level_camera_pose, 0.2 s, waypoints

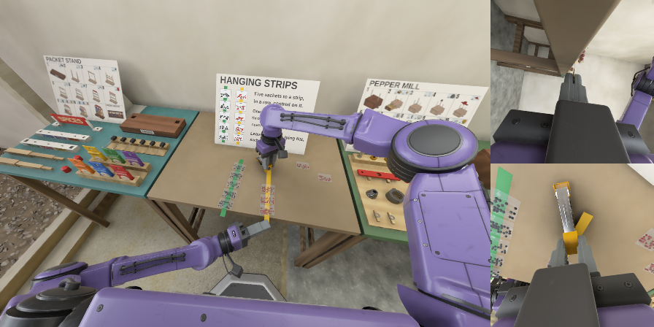R 93 501 419, 3 100 -6, 89 0 47, 20. L 67 544 191, 92 0 38, 0 -100 1, 2. Base. Camera 1306, 0 76 64, 100 0 0
R523625355503600494589500547020 L517636298592500538500400501002 B500500500

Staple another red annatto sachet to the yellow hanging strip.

R523625355503600494589500546044 L517636298592500538499400501000
